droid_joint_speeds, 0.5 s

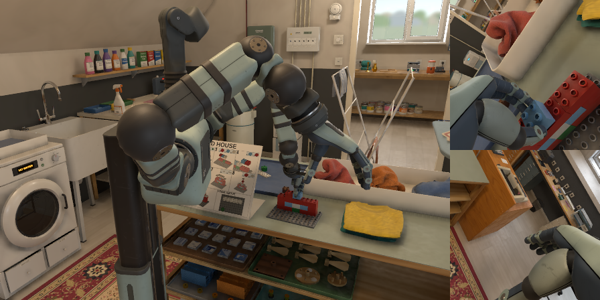R joints 170 59 50 103 84 -19 -53, 435 -357 441, 0 0 -100, 100 0 0, 81, tips 13 -10 103, 18 89 104, 3 90 105, -11 90 102. L joints 126 2 1 119 35 8 66, 435 341 88, -1 0 -100, -38 -92 1, 26, tips 13 -19 104, 20 -58 105, 5 -58 105, -8 -35 47. Torso joints 795. Base. Camera 311 -975 701, -12 94 -31, 99 12 -2

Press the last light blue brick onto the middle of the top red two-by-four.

[-0.01, -0.01, 0.00, -0.01, -0.01, 0.00, 0.00, 0.00, 0.000, 0.000, 0.000, 0.000, 0.000, 0.000, 0.000, 0.000, 0.000, 0.000, 0.000, 0.000, -0.08, 0.00, 0.00, -0.04, 0.00, 0.03, 0.02, 0.87, 0.002, -0.022, -0.013, -0.001, 0.013, -0.005, 0.001, 0.010, -0.003, 0.000, -0.003, -0.001, 0.000, 0.000, 0.000, 0.000]
